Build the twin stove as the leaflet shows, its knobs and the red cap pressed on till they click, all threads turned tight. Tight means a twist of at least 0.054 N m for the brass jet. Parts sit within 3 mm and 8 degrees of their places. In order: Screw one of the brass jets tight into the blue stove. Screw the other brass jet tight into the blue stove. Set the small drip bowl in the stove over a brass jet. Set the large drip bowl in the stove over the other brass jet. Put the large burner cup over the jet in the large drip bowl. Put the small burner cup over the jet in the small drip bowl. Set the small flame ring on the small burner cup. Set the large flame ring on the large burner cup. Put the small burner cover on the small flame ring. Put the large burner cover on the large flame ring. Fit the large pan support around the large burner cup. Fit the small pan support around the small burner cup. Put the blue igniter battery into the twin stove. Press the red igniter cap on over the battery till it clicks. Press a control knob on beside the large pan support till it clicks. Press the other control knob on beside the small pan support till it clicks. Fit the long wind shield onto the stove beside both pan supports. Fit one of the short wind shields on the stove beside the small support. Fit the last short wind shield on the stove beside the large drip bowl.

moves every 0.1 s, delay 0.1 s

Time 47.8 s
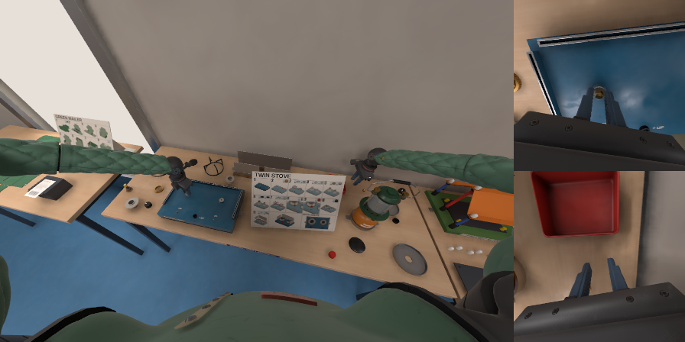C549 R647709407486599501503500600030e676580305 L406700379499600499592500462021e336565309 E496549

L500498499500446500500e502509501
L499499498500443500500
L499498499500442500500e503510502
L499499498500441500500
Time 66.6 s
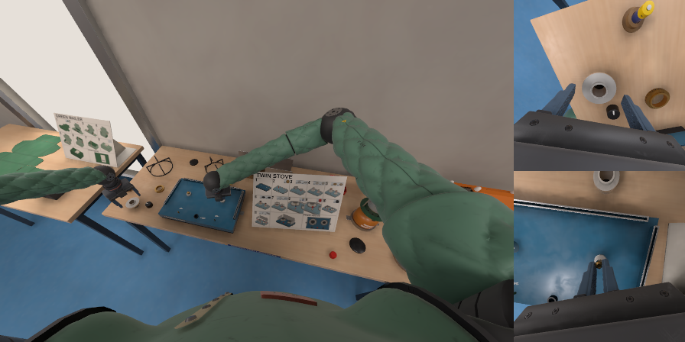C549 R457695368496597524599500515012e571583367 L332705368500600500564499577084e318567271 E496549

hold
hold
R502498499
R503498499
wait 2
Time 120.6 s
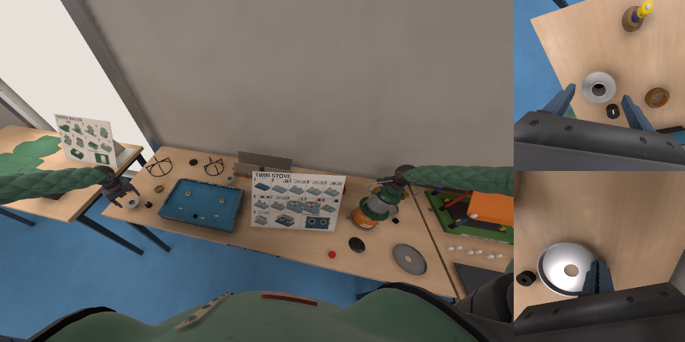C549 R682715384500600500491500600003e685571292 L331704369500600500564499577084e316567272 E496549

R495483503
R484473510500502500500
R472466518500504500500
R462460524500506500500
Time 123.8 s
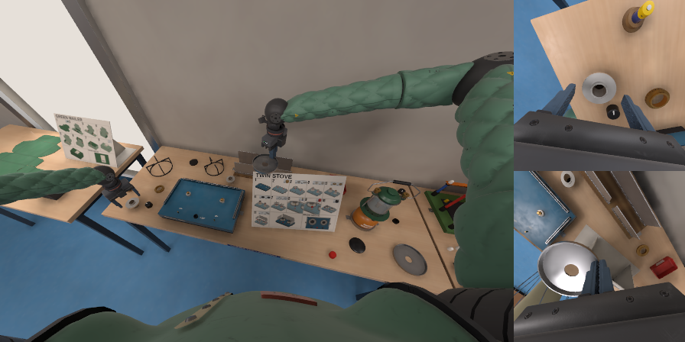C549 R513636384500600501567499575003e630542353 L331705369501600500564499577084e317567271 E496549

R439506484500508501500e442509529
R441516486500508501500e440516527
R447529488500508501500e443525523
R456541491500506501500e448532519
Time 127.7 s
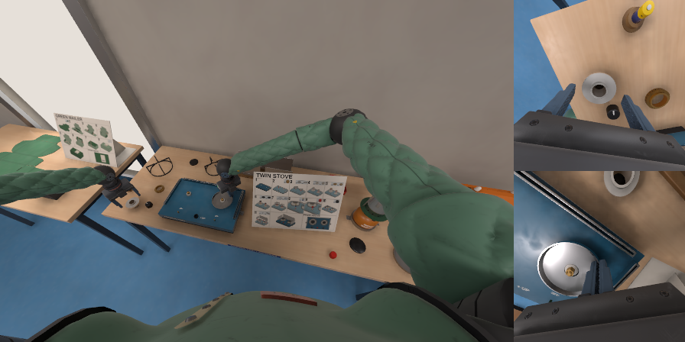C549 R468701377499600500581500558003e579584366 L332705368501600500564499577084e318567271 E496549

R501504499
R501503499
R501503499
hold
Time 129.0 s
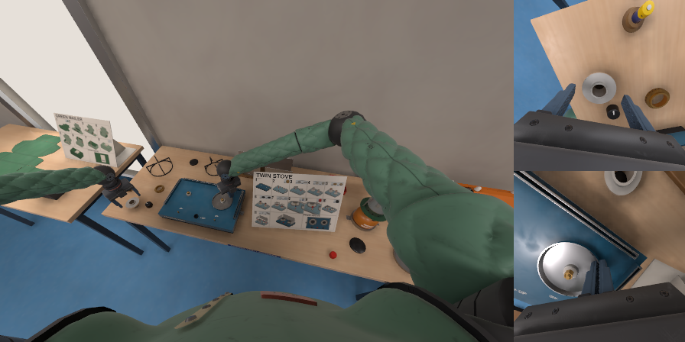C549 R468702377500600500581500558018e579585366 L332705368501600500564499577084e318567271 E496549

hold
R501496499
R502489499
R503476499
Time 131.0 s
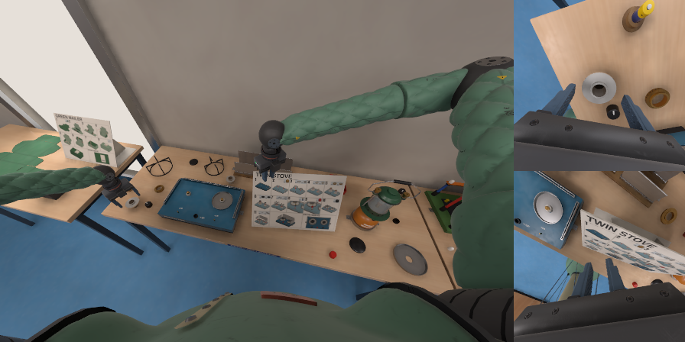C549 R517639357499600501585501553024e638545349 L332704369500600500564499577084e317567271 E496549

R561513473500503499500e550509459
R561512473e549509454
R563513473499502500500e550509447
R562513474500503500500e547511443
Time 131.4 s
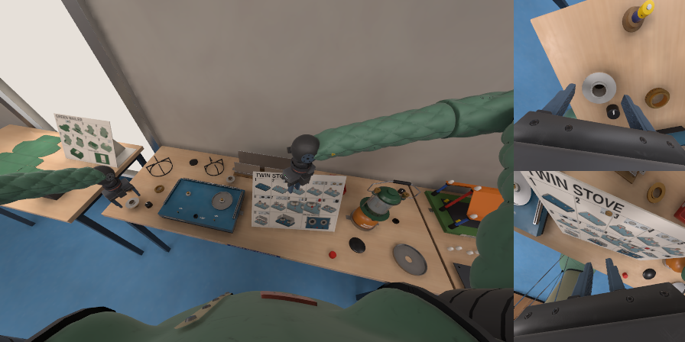C549 R542645346499600501587500550024e661548330 L331704369501600500564499577084e317567272 E496549

R562513474500503500500e545510438
R561514474500502500500e542509434
R562514473500502500500
R562514474500503499500
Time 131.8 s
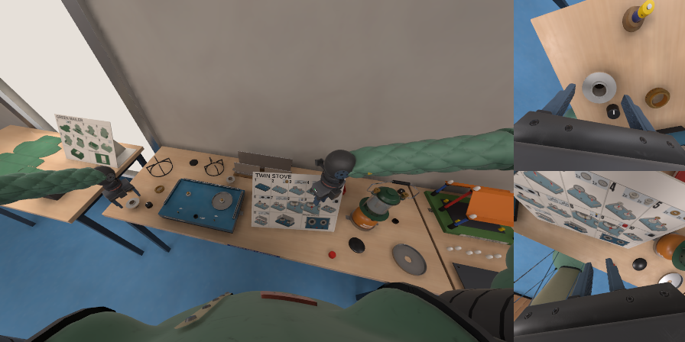C549 R570652335499600501588501547024e686554295 L331705369501600500564499577084e317567273 E496549

R562514473499503499500
R561514474
R561514475500502500500
R562515474500503500500
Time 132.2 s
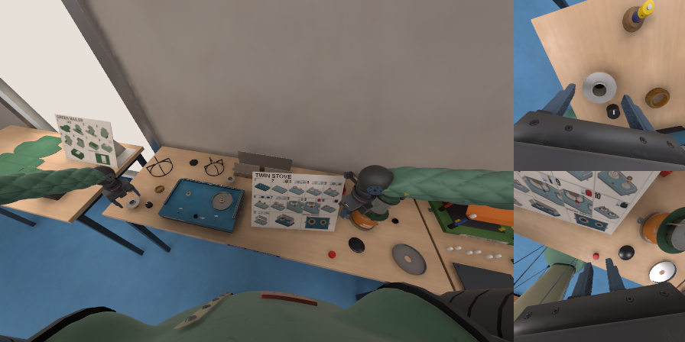C549 R592657326499600500590501544024e695557268 L331705369500600500564499577084e316567273 E496549

R561515474500503499500e506508422
R559516475500502499500e502508427
R560516475500502500500e497507429
R560517474500503500500e494501437
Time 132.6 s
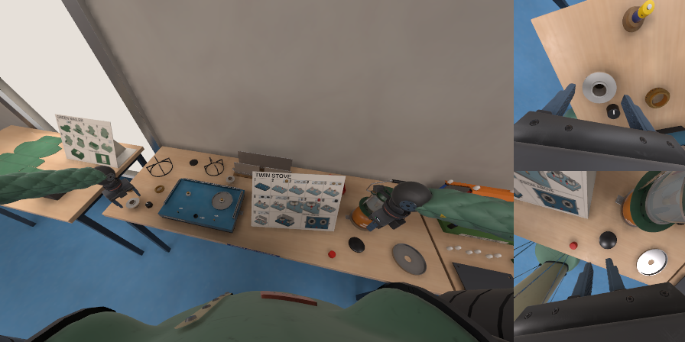C549 R617664317499600500591500541024e699561233 L331705370500600500564499577084e316567274 E496549

R560520475500503499500e493499446
R555527477500502499500e494497463
R548537480500502499500e497497482
R540548483e501498501
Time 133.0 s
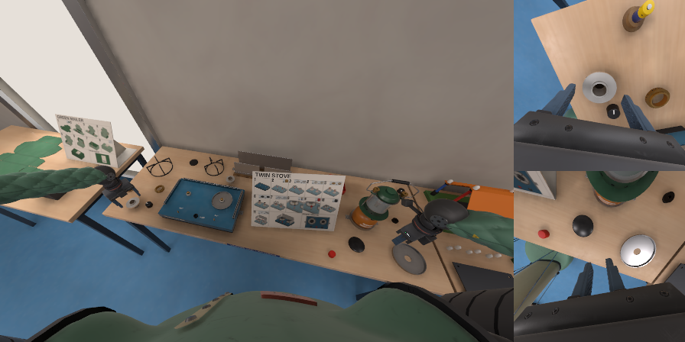C549 R642673307499600500593501538024e696561209 L331705370500600500564499577084e316568275 E496549

R532555486500501500500e504501516
R527557488500501500500e506500532
R523554490e508495544
R519546491501501499500e507494547
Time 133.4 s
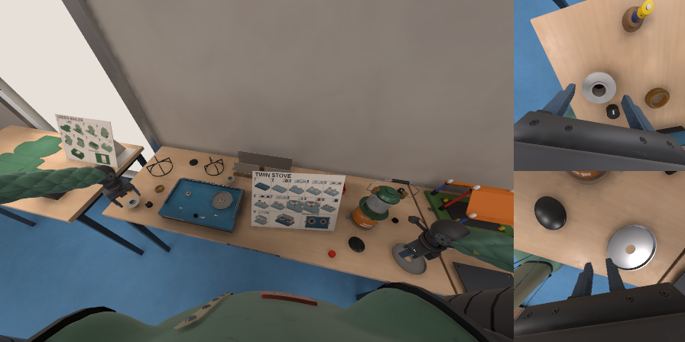C549 R657698301499600500593501536024e697560217 L331705370500600500564499577084e316567275 E496549

R512533493e505496541
R505519496e503497532
R500508498500500500500e502498521
Re501499511
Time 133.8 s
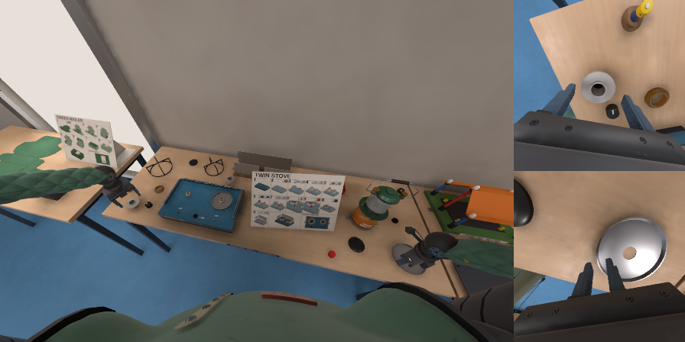C549 R661711298500600500594500535024e699558228 L330705370500600500564500577084e316567274 E496549

hold
hold
hold
hold
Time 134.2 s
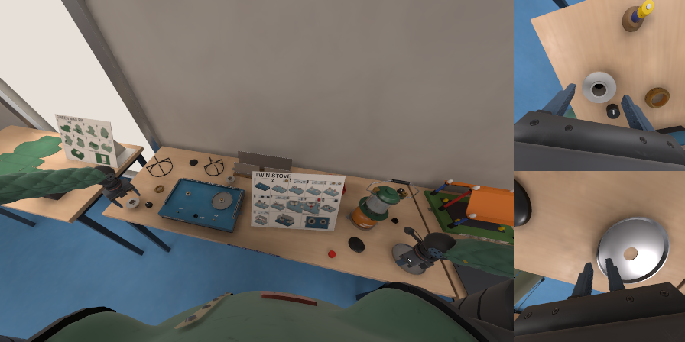C549 R661711299500600500594500535024e699558229 L331705370500600500564499577084e316567274 E496549

hold
R499500500
hold
R499499499
hold
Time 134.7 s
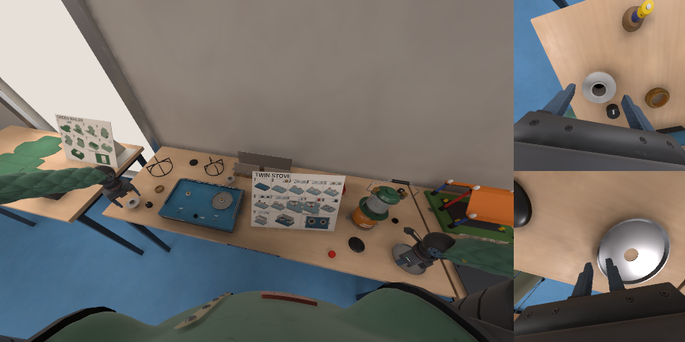C549 R661711299500600500594500535024e699558229 L331705370500600500564499577084e316567274 E496549

hold
R500503498
R499509497e501501519
R498511497e501501523
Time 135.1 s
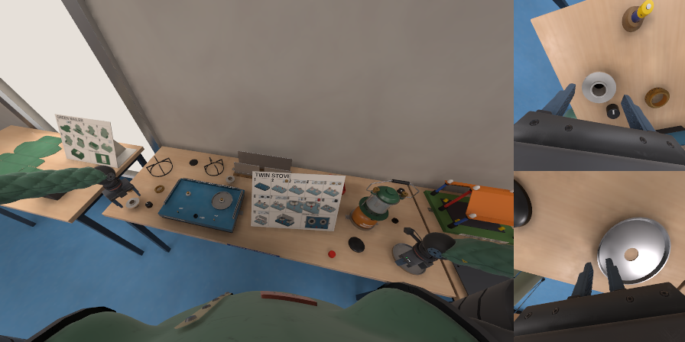C549 R661711299500600500594500535024e699558230 L331705370500600500564499577084e316567274 E496549

R498508499e501500521
R499504500
hold
R500499499
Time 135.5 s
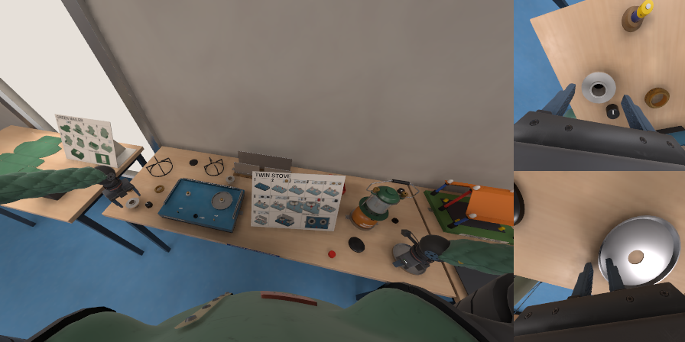C549 R661715298500600500594500535024e699557236 L331705370500600500564500577084e316567274 E496549

hold
R500499499500500500476
hold
hold
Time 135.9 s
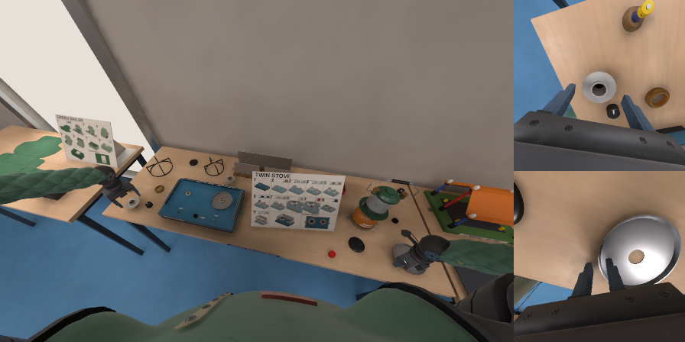C549 R661715298500600500594500535014e699558236 L331704370500600500564499577084e316567274 E496549

hold
hold
R500493499
R499484500500499500500e501494494
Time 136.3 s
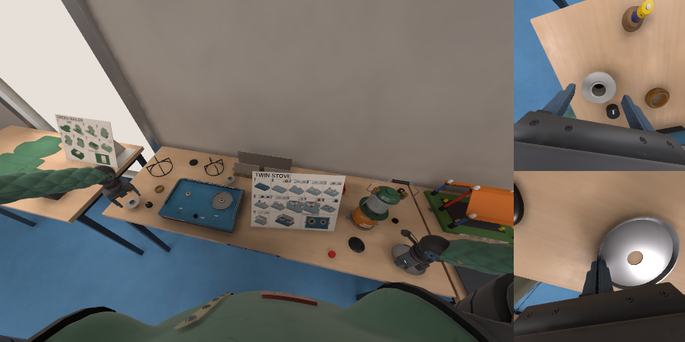C549 R661715298500600500594500535002e699557235 L331705370500600500564499577084e316567274 E496549

R497469503501498500500e500486487 Le502503505
R494455505500498500500e498481479
R492443508500497500500e497483469
R490436511500497500500
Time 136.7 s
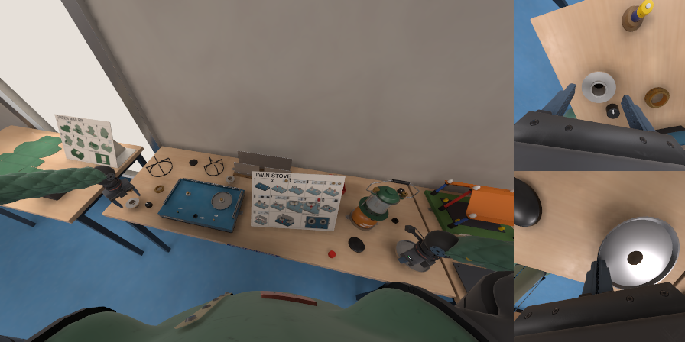C549 R659704300500600500593500537002e699552229 L330704370500600500564500577084e316568274 E496549

R489431512500496500500
R489431511500496500500e494489469
R489433512500496500500e495491472
R489432513500496500500e495494477
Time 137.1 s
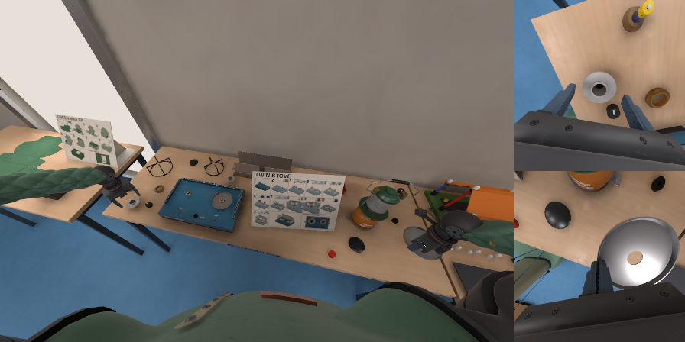C549 R655674305500600500591500542002e696544210 L331705370500600500564499577084e316568274 E496549

R489433512500496500500e496494481
R488433512500496500500e496499486
R488434512500496500500e498499491
R486434513500496500500e500503496
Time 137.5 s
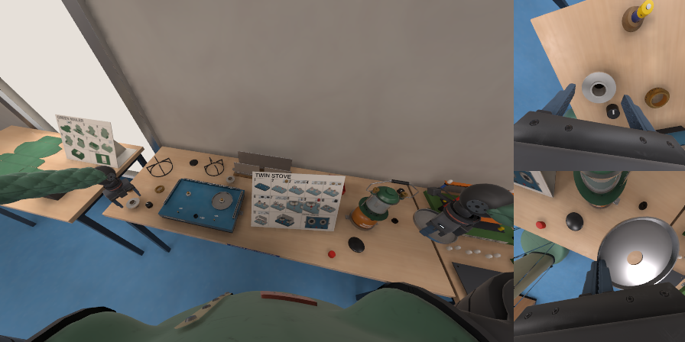C549 R651650310500600500588500547002e694542203 L331705370500600500564499577084e316568274 E496549

R481438518500494500500e504506510
R473445524500491500500
R463460532500488500500
R453476538500486500500
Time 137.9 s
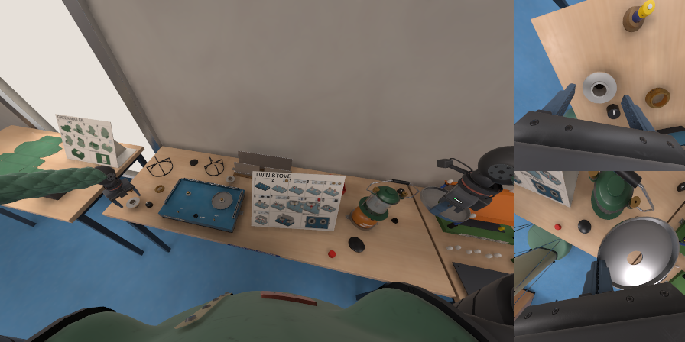C549 R643624318500600501584500554002e695544205 L331705370500600500564499577084e316568275 E496549

R447490539500485500500
R442494539500484501500
R441497533500485501500
R439498529501484500500
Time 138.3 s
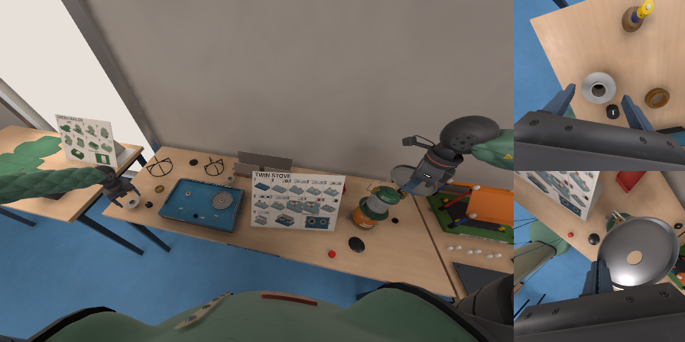C549 R618618335500600500568500573002e699551242 L331705370500600500564500577084e316568274 E496549

R439500525501484500500
R437503523500484500500e486518587
R436506521500485500500e480517586
R436507520501485500500e475516583
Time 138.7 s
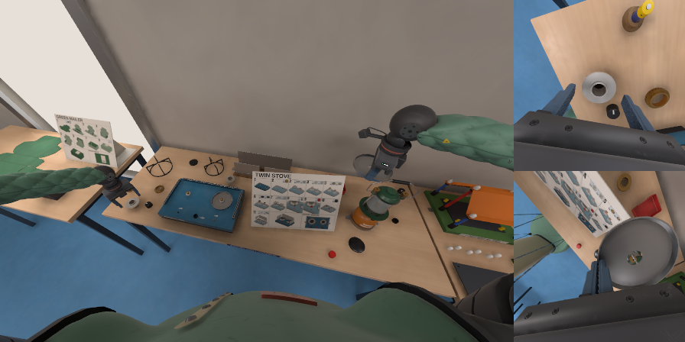C549 R596619344500600500552500585002e696557266 L331705370500600500564499577084e316567273 E496549

R436508516501485501500e469516579
R435507513500484501500
R434508511500484500500
R435508509501485500500
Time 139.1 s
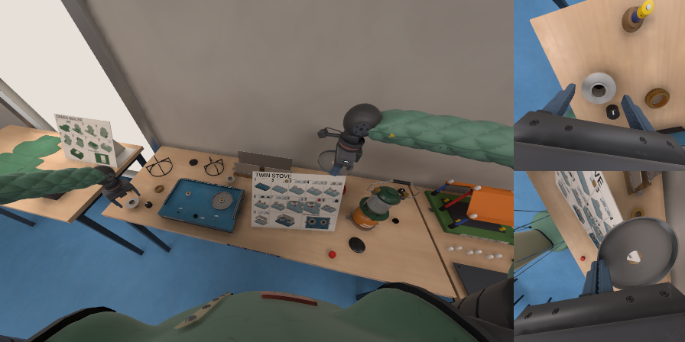C549 R565622351500600500529500596002e680564306 L331704369500600500564499577084e316567272 E496549

R435509508501485500500e450516568
R433509507501484501500e446514565
R435508506500484501500e444513559
R435508504500484501500e440513555
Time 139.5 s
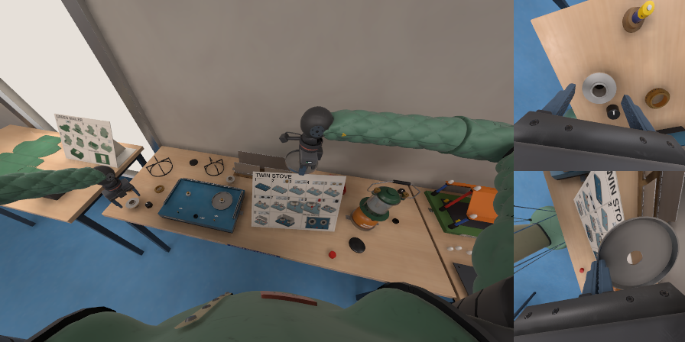C549 R538627355500600500507500600002e659571331 L331705369501600500564499577084e317567272 E496549

R434509503501484500500
R433509503501484500500
R434509503500485501500
R433509503500485501500
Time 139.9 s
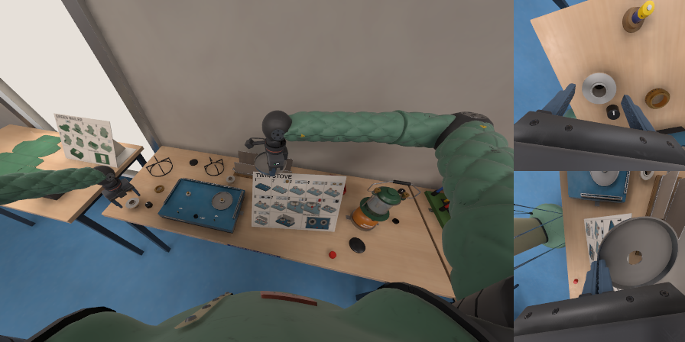C549 R514631356501600500487500599002e640574346 L331705369501600500564499577084e317567272 E496549

R435512503501485501500e431509533
R437516503501485501500
R440524504501486501500
R444534504501487501500
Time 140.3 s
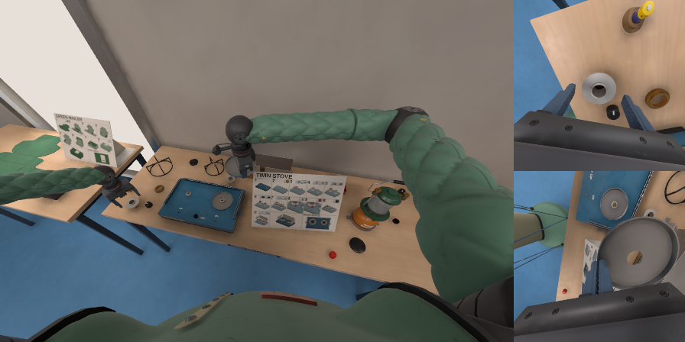C549 R483637358500600500464500593002e607580362 L332704369501600500564499577084e317567271 E496549

R448540504501487501500
R451542505500488501500
R451543506500488500500
R451544506501488500500
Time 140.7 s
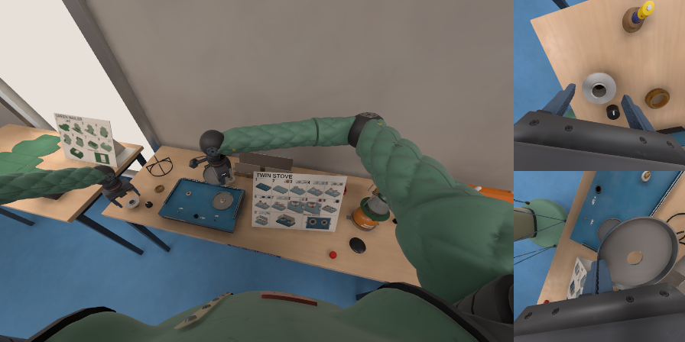C549 R464652359500600500449500586002e590587364 L332704369501600500564499577084e318567271 E496549

R452543507501488501500
R452544508501489501500
R453544510501489501500
R454545511501489501500
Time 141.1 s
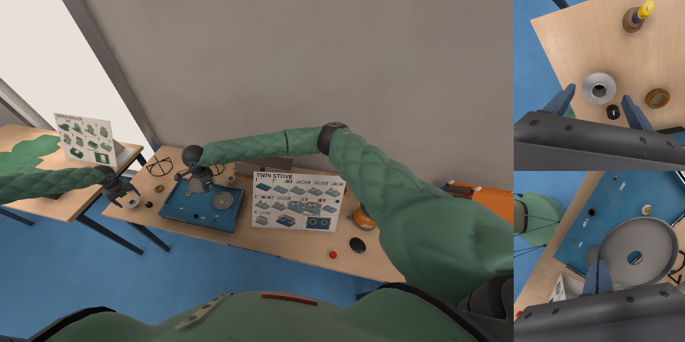C549 R440673362500600499434501575002e563598363 L333704368501600500564499577084e318567271 E496549

R457545511501489501500
R463542510501491501500
R476535507501494501500
R491525504501497501500
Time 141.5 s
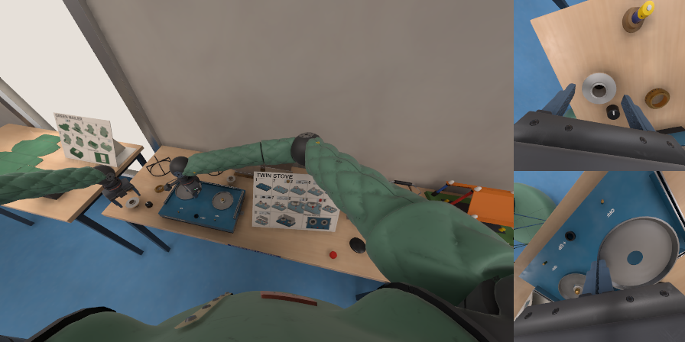C549 R423691366500600499423501564002e545605358 L333704368501600500564499577084e318567271 E496549

R501514502
R503505501
hold
hold
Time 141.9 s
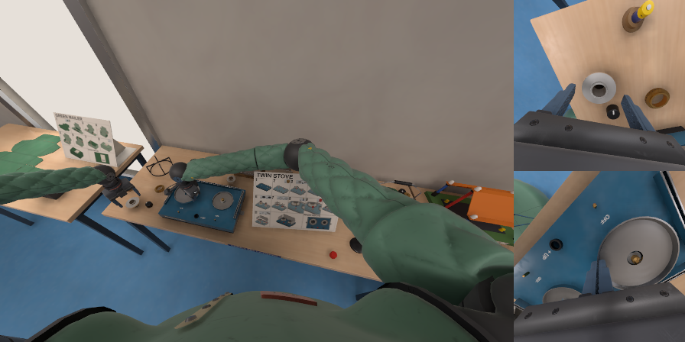C549 R421697367500600500422500563002e544607358 L333704369500600500564499577084e318566271 E496549

hold
hold
hold
R502498498
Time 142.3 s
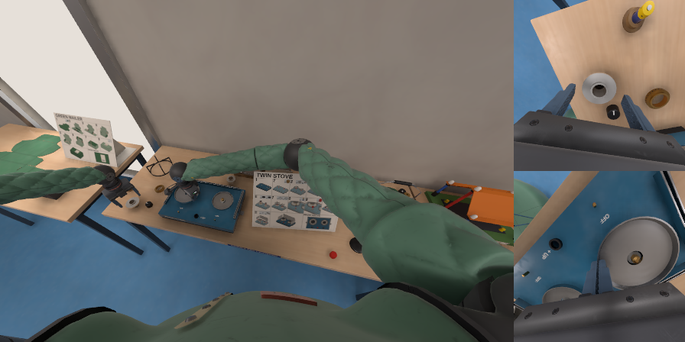C549 R421697367500600500423500563002e544607358 L333704369501600500564499577084e318567271 E496549

hold
R502497499
hold
hold
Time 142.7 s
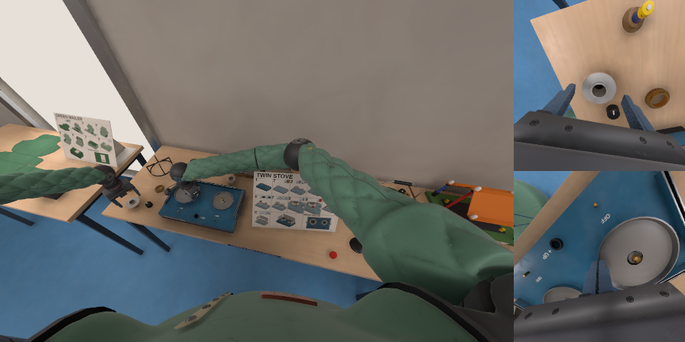C549 R422697367500600500423500563002e544607358 L333704369501600500564499577084e318566271 E496549

L501502499
L502507499
L502512499
L501514499
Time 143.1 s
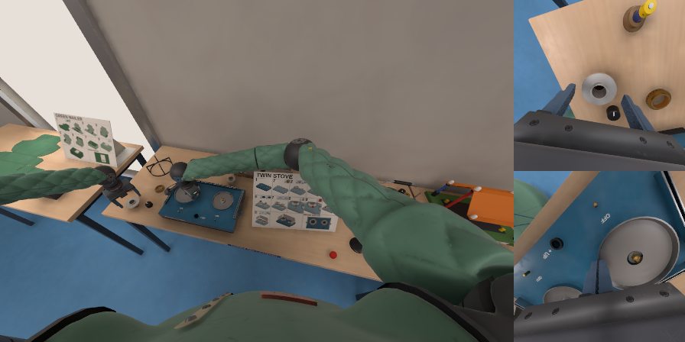C549 R422697367500600500423500563002e544607358 L333707369501600500564499577084e319568273 E496549

L501511499
L501506498
hold
L501498499
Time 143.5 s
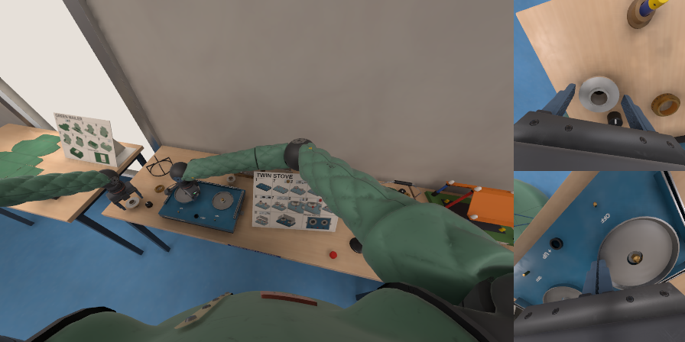C549 R422697367500600500423500563002e544607358 L333712368501600500564499577084e320570274 E496549

hold
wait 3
L502497499
hold
hold
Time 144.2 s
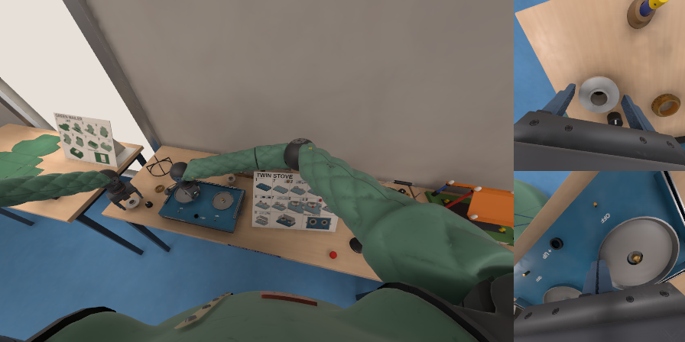C549 R422697367500600500423500563002e544607358 L333711369501600500564499577084e320570274 E496549

L501497498
hold
R501499499
R501500500
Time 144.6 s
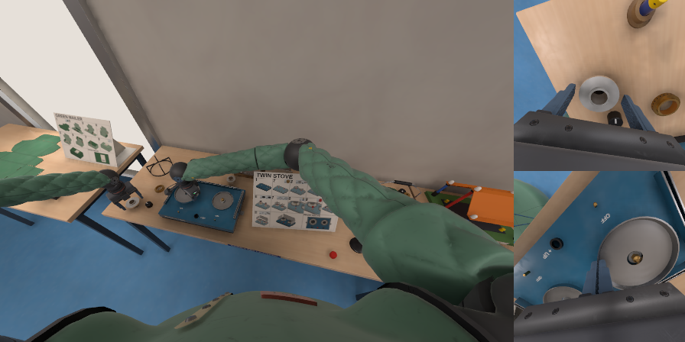C549 R422697367500600500423500563002e544607358 L333711368501600500564499577084e320570274 E496549

R501501501
R501501502
R501501501
R501502501
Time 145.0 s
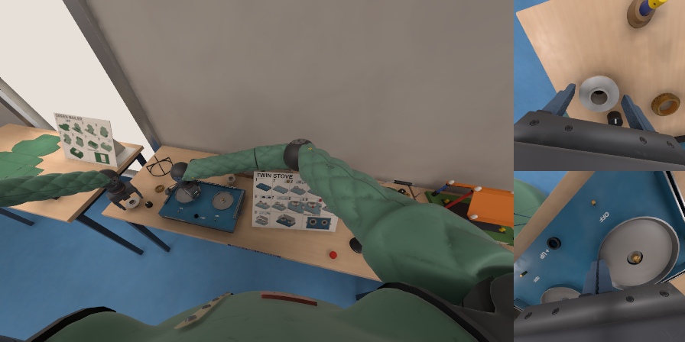C549 R422698368500600500423500563002e544607357 L333711368501600500564499577084e320570274 E496549

R501502501501500501500
R501502501
R501503500
R501504499
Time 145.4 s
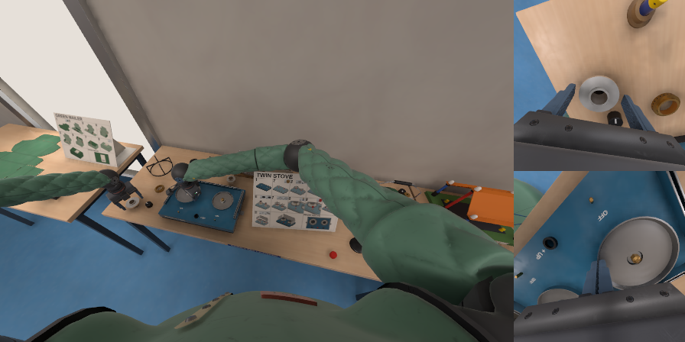C549 R422699369499600501423499563002e544608357 L333711368501600500564499577084e320570274 E496549

R501504499
R501503499
R501503499
R501503499
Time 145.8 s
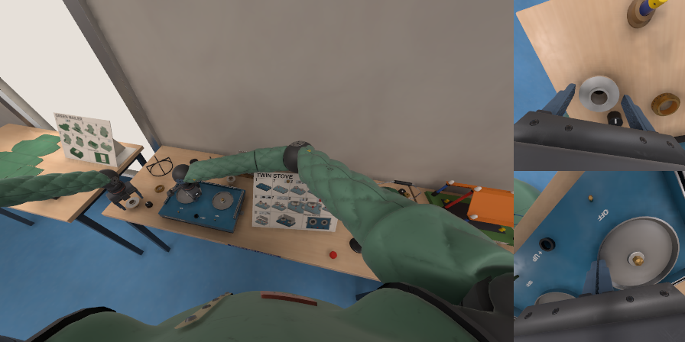C549 R422702369499600501423499563002e544609357 L333711368501600500564499577084e320570274 E496549

R501503499
hold
R501498499
hold
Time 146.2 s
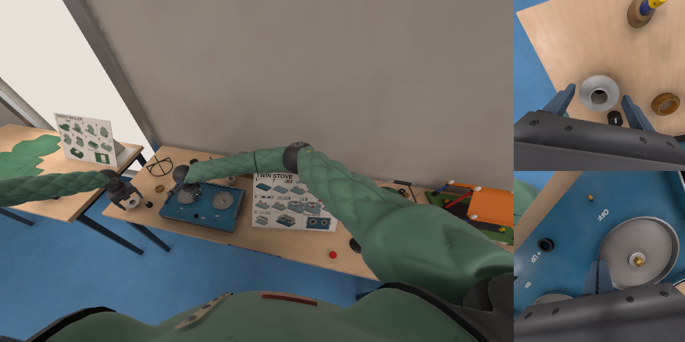C549 R421703369499600501423499563002e543610357 L333711369501600500564499577084e320570274 E496549

hold
hold
hold
hold
R501498499500500500540 L501497499500500500460
